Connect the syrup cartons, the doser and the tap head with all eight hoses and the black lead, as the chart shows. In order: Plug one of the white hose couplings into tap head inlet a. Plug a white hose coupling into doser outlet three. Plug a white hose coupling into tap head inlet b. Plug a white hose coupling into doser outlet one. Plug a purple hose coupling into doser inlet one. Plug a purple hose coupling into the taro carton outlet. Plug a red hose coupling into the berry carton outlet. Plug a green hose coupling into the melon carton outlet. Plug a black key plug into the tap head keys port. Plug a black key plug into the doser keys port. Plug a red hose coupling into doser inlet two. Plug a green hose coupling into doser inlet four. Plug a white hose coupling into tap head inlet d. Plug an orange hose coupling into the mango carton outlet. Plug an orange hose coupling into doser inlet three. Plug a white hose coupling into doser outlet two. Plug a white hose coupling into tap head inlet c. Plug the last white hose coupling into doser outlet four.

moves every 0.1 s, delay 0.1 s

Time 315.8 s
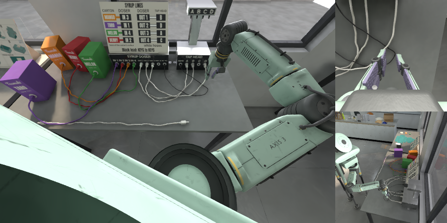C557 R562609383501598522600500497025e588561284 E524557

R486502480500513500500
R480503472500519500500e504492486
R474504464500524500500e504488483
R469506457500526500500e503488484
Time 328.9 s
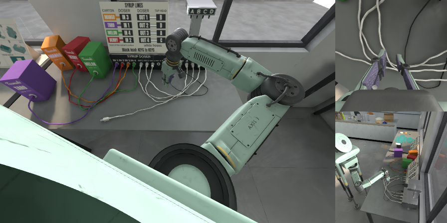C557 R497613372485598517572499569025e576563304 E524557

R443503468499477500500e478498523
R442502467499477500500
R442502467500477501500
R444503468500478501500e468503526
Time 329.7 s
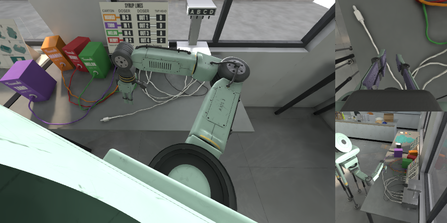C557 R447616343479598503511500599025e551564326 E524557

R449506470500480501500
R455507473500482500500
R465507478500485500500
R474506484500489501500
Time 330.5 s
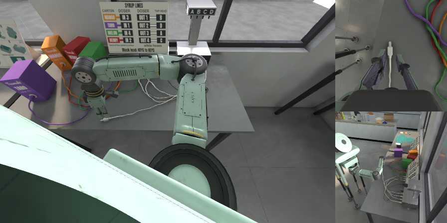C557 R418621326479598495472499596025e521567337 E524557

hold
hold
hold
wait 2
R501505499
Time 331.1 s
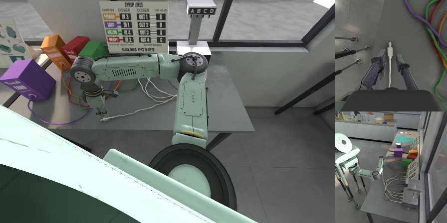C557 R418620326479598495472499596025e521566337 E524557

R502510498e501501500
R502512499
R502513499
R501512499
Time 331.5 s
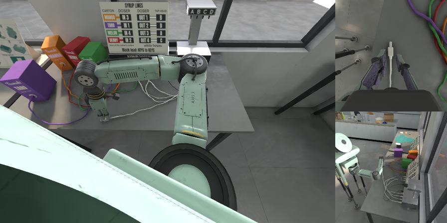C557 R419625326479598495472499596025e522568337 E524557

R500511500
R500510500
R500508500
R500506500
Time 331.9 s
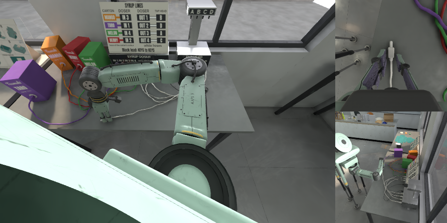C557 R419630326479598494472499596025e522571337 E524557

R500504500
R500502500
R500501500
hold
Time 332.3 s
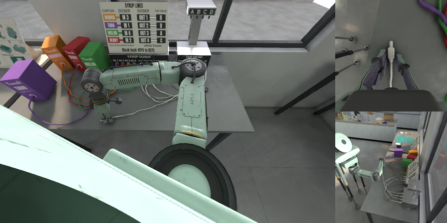C557 R419632326479598495472499596025e522572337 E524557

hold
R500500500500500500484
hold
hold
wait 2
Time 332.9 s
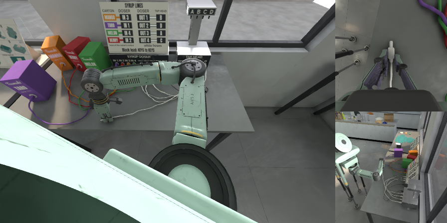C557 R419632326479598495472499596015e522572337 E524557

hold
hold
hold
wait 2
R501494501
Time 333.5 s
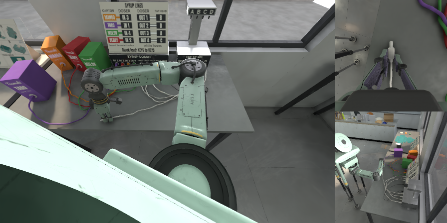C557 R419632326479598495472499596015e522572337 E524557

R503487504
R509481513500501500500e508490498
R516477522500503500500e515488496
R521480529499507500500e522488494
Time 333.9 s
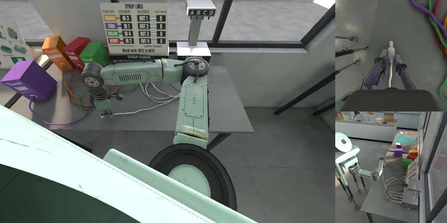C557 R422626330479598495473499596015e524571337 E524557

R524485533499512500500
R526487535500519499500
R526490534500523499500
R526492535501526500500e522491491
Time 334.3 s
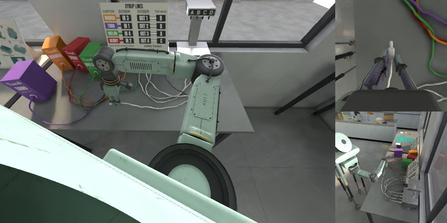C557 R434618346478598500501500600015e536566333 E524557

R526494536501528500500e520489491
R527495537500529500500e516491492
R526496535500528500500e513492493
R526497535501528500500
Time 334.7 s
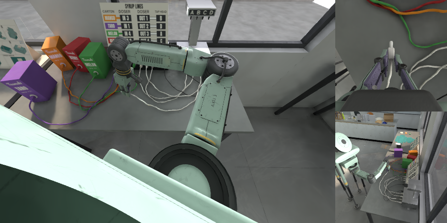C557 R446616362480598509543500590015e544562329 E524557

R525497535501528499500
R526497536500528499500
R526498536500528500500e503493497
R526499538501529500500e501492498
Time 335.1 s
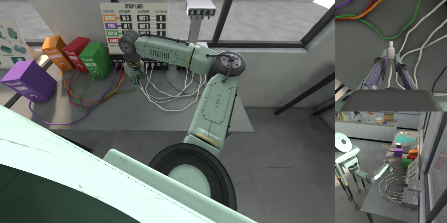C557 R456615376485598516573500568015e546561328 E524557

R526499538501529500500e499493499
R525500536500528500500
R525500537500528500500
R524501537501525500500
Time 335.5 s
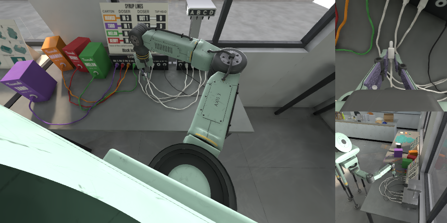C557 R468615392493598520595500530015e546558328 E524557

R524503537501521499500e489499505
R524505538501516499500e487500506
R522507537501511500500
R518510532501506500500
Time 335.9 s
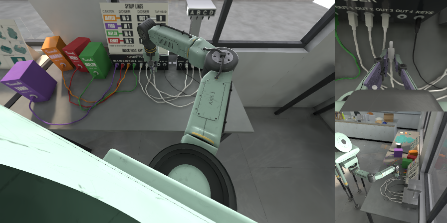C557 R478616409500598521600500501015e541559330 E524557

R513511526
R507510517
R502508509
R501504504
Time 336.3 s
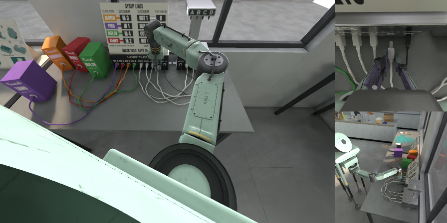C557 R483621419501598522600500497015e536563332 E524557

hold
hold
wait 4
R499501501
R498501503
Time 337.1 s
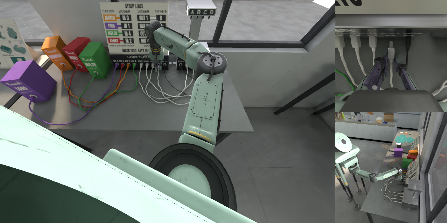C557 R484621420501598522600500498015e536564333 E524557

R498501505
R499501505
R500501505
R500500505
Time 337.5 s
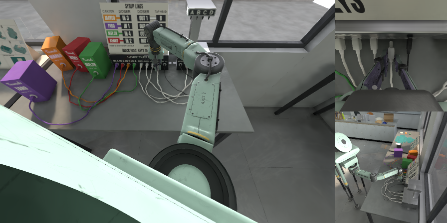C557 R483622421501598522600500498015e534564333 E524557

R500500505
R500500505
R500500505
R500500506
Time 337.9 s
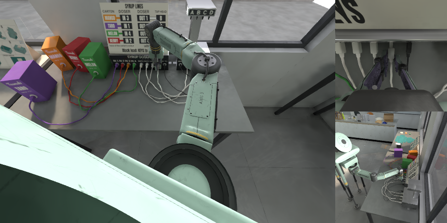C557 R483622423501598522600500498015e532565334 E524557

R500500507
R500500507
R500500506502500500500
R501500507
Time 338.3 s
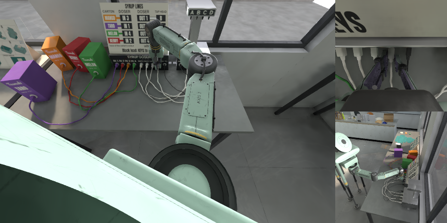C557 R483622425501598521600500498015e529565335 E524557

R501500509e497496499
R502500511e495497500
R502500511
hold
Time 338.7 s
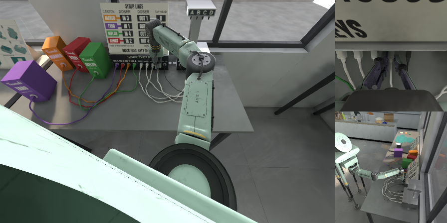C557 R483622427501598521600500498015e527565336 E524557

hold
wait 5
R501500505
R500500503502501500500
R500500500
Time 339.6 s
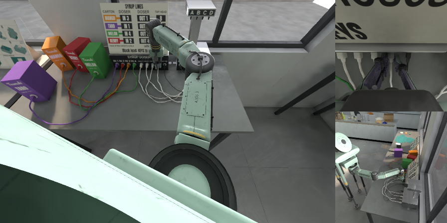C557 R483622427501598521600500498015e528565335 E524557

R500500498
R500500498
hold
R500500498499500500500
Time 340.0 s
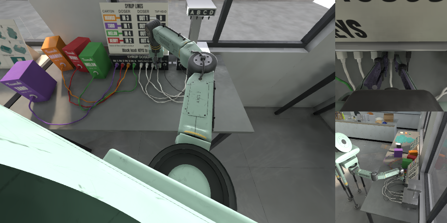C557 R483622426501597523600500498015e529565335 E524557

hold
hold
R500500500500500500500
hold
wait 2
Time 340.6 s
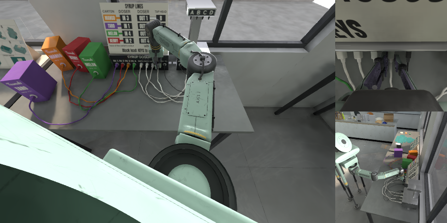C557 R483622427501597523600500498015e529565335 E524557

R500500500500500500510
hold
hold
hold
hold
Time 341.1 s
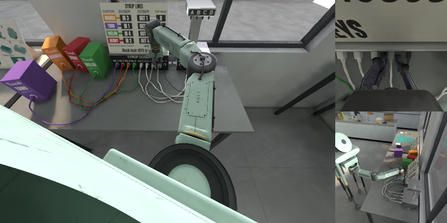C557 R483622427501597523600500498025e529565335 E524557

hold
R501495497500500500515
R501488493499500500500
R504477488
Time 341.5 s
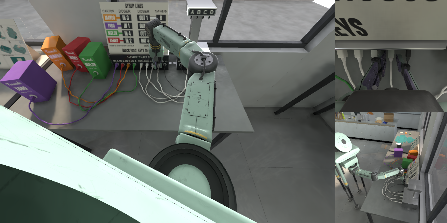C557 R483619425501597522600500498031e530564334 E524557

R507468483
R512459477e525476486
R514453472e527470482
R516451470
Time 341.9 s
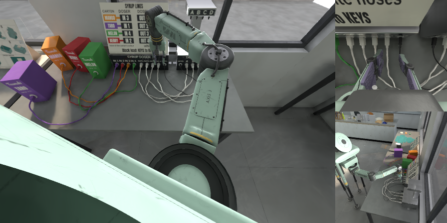C557 R487605417501597523600500498040e537557331 E524557

R517451469
R515456472
R513462476e515479483
R511469480e511481485
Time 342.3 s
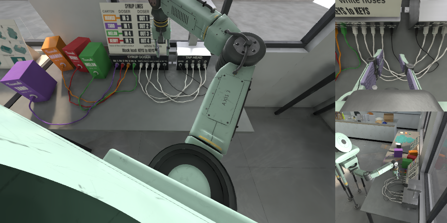C557 R494583403501597523600500498040e549543321 E524557

R508477485
R506485491
R504490494
hold
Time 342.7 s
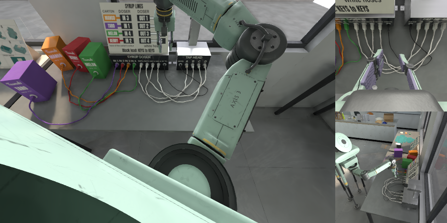C557 R497576399501597522600500498040e552540318 E524557

hold
hold
R500500500
hold
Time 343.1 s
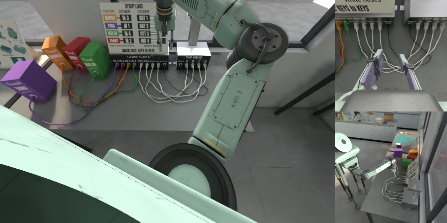C557 R497575398501598522600500498040e552539317 E524557

hold
hold
hold
hold
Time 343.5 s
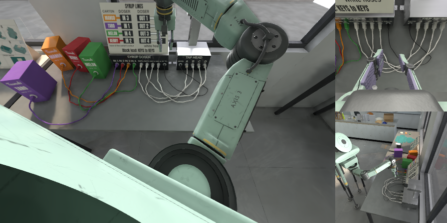C557 R497575398501598522600500498040e552539317 E524557

hold
hold
hold
hold
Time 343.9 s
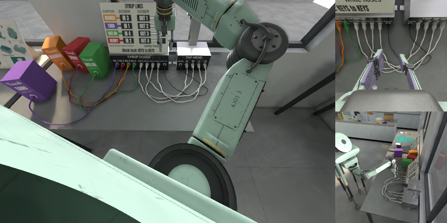C557 R497575398501598522600500498040e552539317 E524557

done
